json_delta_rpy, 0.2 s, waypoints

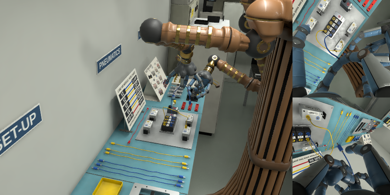R 346 -170 316, 33 70 -63, 29 56 78, 0, tips 0 25 140, 29 0 179, 0 -20 99, -30 0 179. L 411 -131 387, 0 -25 -97, -13 -96 24, 0, tips 0 7 163, 115 0 177, 0 -8 163, -116 0 177. Base. Camera 253 1447 1071, 22 -87 -44, -97 -26 2

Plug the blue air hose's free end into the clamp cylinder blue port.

{"right": {"position": {"x": 10.6, "y": 15.5, "z": -16.5}, "rotation": {"roll": -0.8, "pitch": 2.7, "yaw": -0.1}, "thumb": {"thumb_x": 0.0, "thumb_y": 11.8, "thumb_z": -20.9}, "index": {"index_x": 0.3, "index_y": 0.6, "index_z": -0.1}, "middle": {"middle_x": 0.0, "middle_y": -2.8, "middle_z": 5.4}, "ring": {"ring_x": -0.1, "ring_y": 0.2, "ring_z": 0.0}}, "left": {"position": {"x": 0.5, "y": 0.1, "z": -0.1}, "thumb": {"thumb_x": 0.0, "thumb_y": -19.7, "thumb_z": -18.8}, "index": {"index_x": 0.7, "index_y": 0.0, "index_z": 0.0}, "middle": {"middle_x": -0.2, "middle_y": 29.2, "middle_z": -30.2}, "ring": {"ring_x": -0.1, "ring_y": 0.0, "ring_z": -0.2}}, "base": {"forward": -0.1, "left": 0.0, "turn_left": 0.0}}
